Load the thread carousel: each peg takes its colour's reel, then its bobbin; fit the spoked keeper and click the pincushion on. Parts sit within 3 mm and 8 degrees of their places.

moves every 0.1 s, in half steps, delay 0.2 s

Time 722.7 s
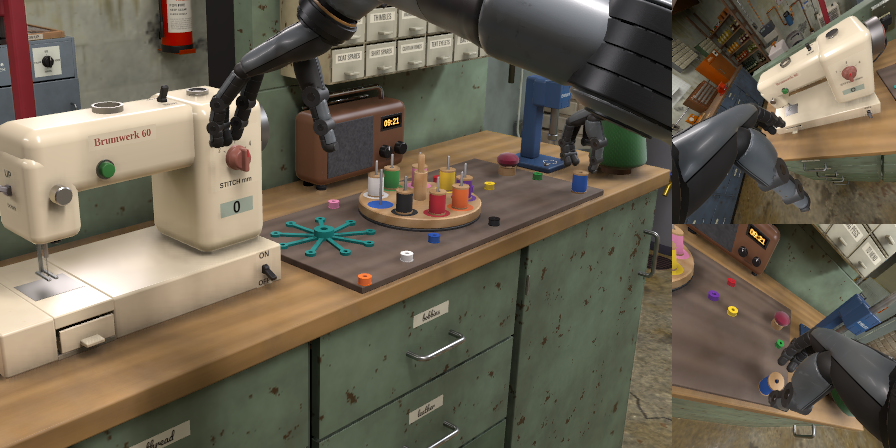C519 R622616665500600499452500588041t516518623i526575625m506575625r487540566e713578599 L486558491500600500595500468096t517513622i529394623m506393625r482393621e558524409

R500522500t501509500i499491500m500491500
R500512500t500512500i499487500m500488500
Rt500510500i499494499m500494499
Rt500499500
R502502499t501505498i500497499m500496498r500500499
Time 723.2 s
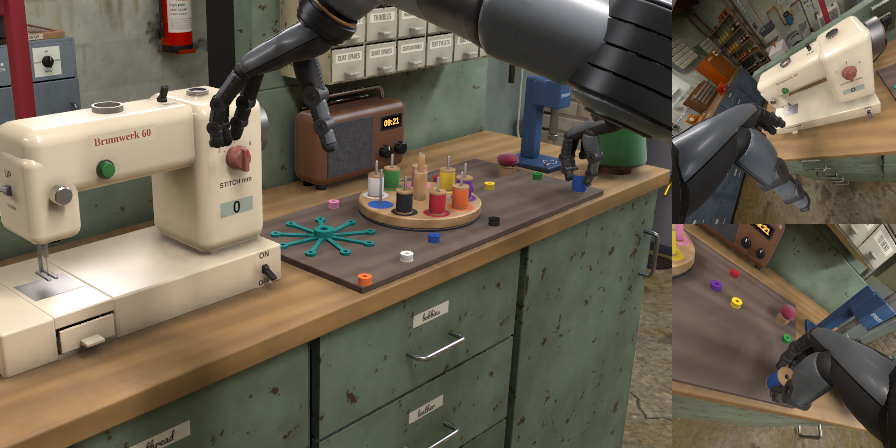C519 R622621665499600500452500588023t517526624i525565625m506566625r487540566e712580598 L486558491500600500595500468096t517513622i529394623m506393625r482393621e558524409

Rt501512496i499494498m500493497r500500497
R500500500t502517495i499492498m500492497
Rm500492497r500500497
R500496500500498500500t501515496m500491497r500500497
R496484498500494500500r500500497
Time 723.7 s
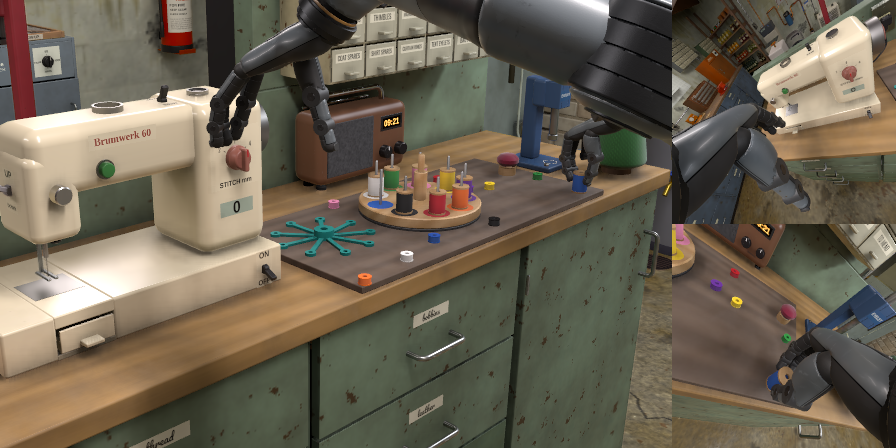C519 R622621665499600500452500588021t517527623i525564624m506566624r487540563e712580598 L486558491500600500595500468096t517513622i529394623m506393625r482393621e558524410

R488466495500492500500r500500497
R465450485500488500500
R440442477500484500500r500501497
R422444468500482500500e466470551
R414452464500482500500
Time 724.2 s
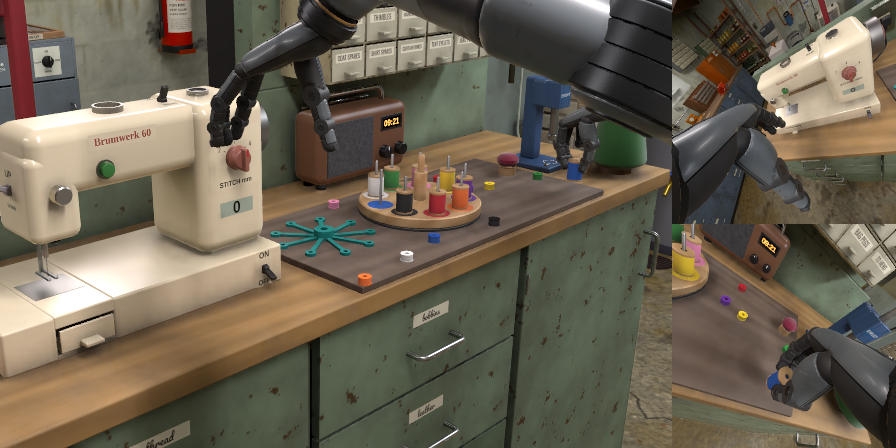C519 R615611662500600500444500583021t517527623i525564624m506566624r487541559e710577603 L486558491500600500595501468096t517513622i529394623m506393625r482393621e558524410

R411458464500482500500r500501499
R410462463500482500500
R407466462500482500500
R406468461498482501500
R407472462500482503500 L500500500
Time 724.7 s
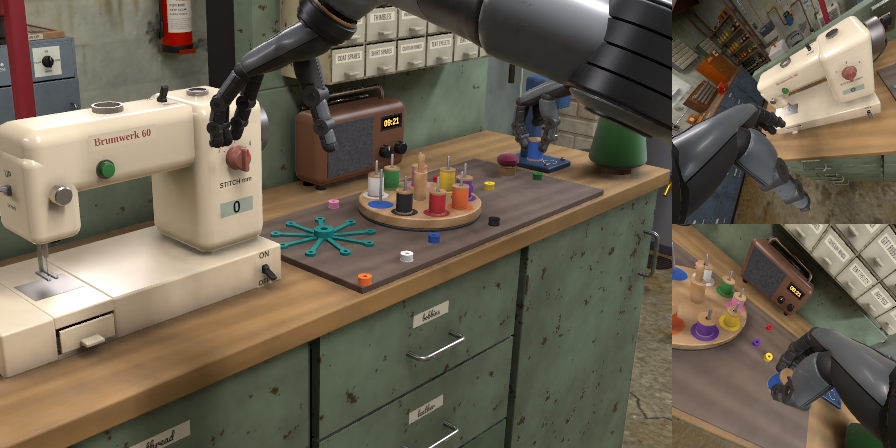C519 R591601652501600500431501572019t517528623i525561624m506566625r487542557e696567618 L486558491500600500595501468096t517513622i529394623m506393625r482393621e558524409

R407474462500482503500t501515496i500498499m500490496r500501500
R406476464498482501500
R404480462498482501500
R402484459500482503500
R402486459500482503500
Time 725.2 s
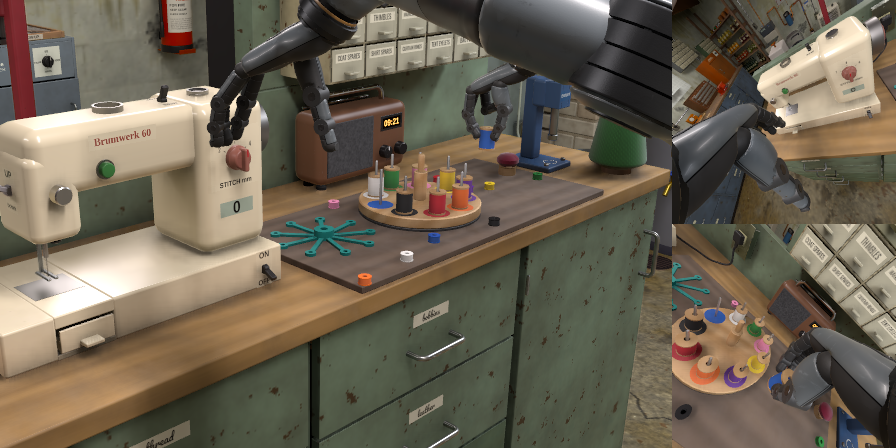C519 R566594642501600500420501560019t517528623i525561623m506566625r486543557e675563628 L486558491500600500595501468096t517513622i529394623m506393625r482393621e558524410

R402488459498482501500
R405492459500482500500
R405496459501482502500
R405504459501482502500
R413516463500482503500
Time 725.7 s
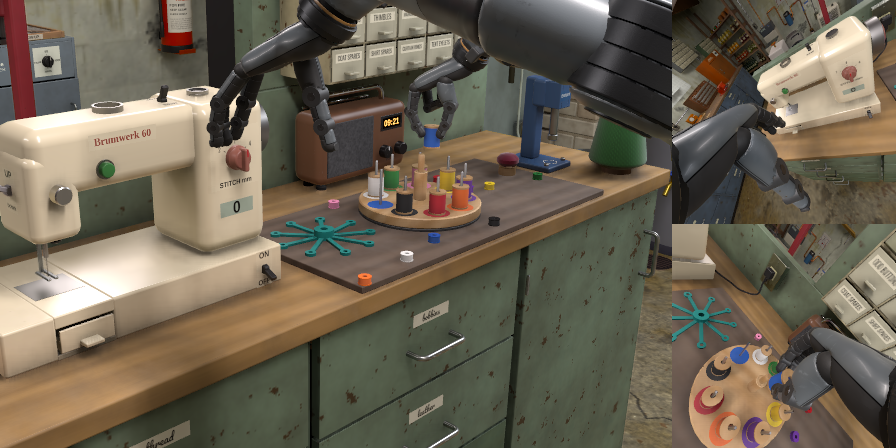C519 R539591631501600500411501545019t517528623i525561623m506566625r486543557e648569629 L486558491500600500595501468096t517513622i529394623m506393625r482393621e558524410

R425526468500482503500
R452530482498484501500
R479528494498490501500
R494518499500494503500
R501508502501498502500t500509498i500500501m500491497r500500499
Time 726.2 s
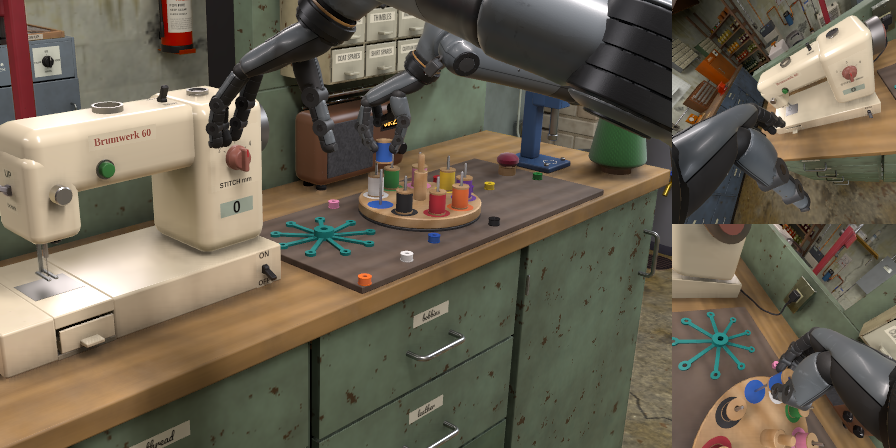C519 R522597623501600499405501531019t517528623i525561623m506566625r486543557e633572625 L486558491500600500595500468096t517513622i529394623m506393625r482393621e558524409

hold
L500500500
hold
R499500498 L500500500
R499500496
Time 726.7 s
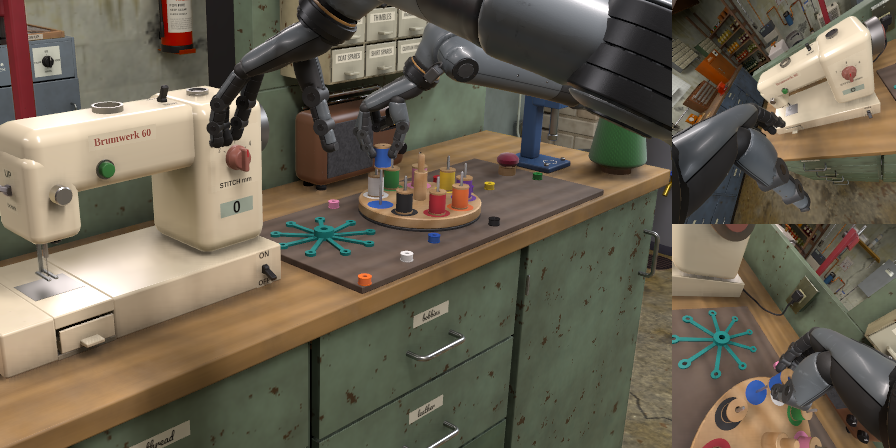C519 R522598624500600500405500530020t517528623i525562624m506566625r486543556e633573625 L486558492500600500595500468096t517513622i529394623m506393625r482393621e558524410

R498500491
R498502491
R499506496
R500508500
R501510502
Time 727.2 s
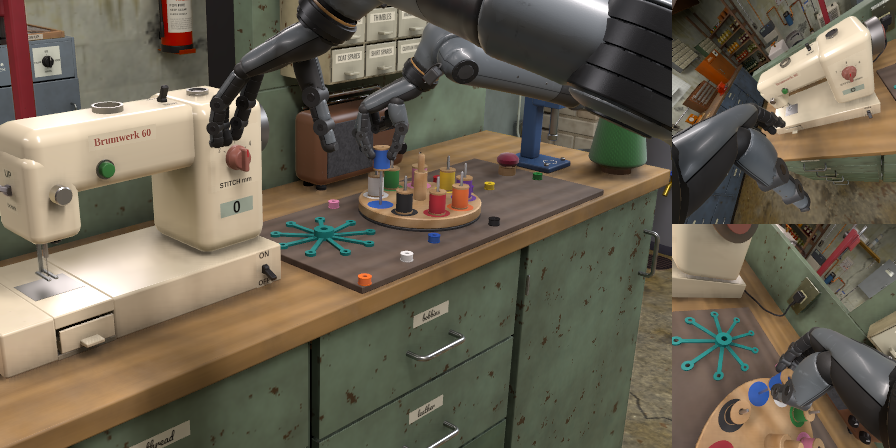C519 R522599622500600500405500530020t517528623i525562624m506566625r486543556e633573625 L486558491500600500595500468096t517513622i529394623m506393625r482393621e558524410

R501508502
hold
hold
hold
R500520500
R500540500
